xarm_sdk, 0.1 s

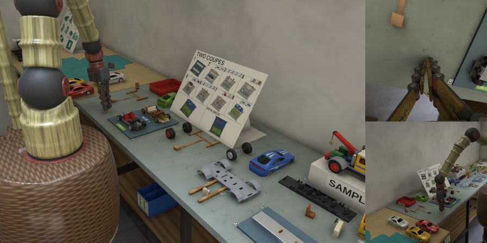R 363 419 30, 5 -14 -99, 36 -92 15, 4. Base. Camera -147 -896 647, 52 72 -46, 81 -58 1
arm.set_servo_cartesian([363.3, 419.3, 30.1, 171.3, 0.1, 21.3])
arm.set_gripper_position(25)
base.move(0.0, 0.0, 0.0)

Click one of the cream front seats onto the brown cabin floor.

arm.set_servo_cartesian([363.6, 419.4, 31.7, 171.3, 0.1, 21.3])
arm.set_gripper_position(0)
